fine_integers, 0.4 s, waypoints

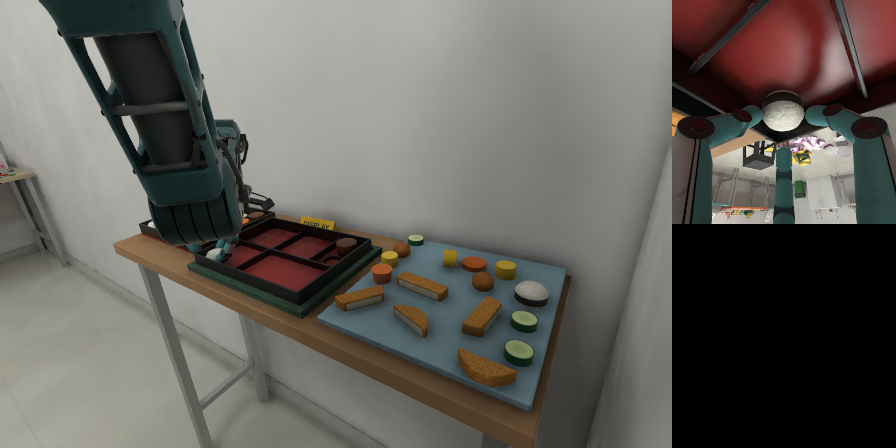R 318 376 41, -36 20 -91, -85 -47 23, 51, tips 0 -34 153, 29 17 152, -29 17 152. Base. Camera -25 -260 345, 71 60 -38, 61 -78 -9
31759,37587,4064,25926,-16118,-6494,5137,0,-3423,15283,2934,1694,15206,-2931,1692,15249,0,0,0

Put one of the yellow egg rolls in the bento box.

32401,36461,8462,25539,-16753,-6348,5148,0,-3416,15289,2863,1638,15196,-2930,1718,15243,-8,0,-3
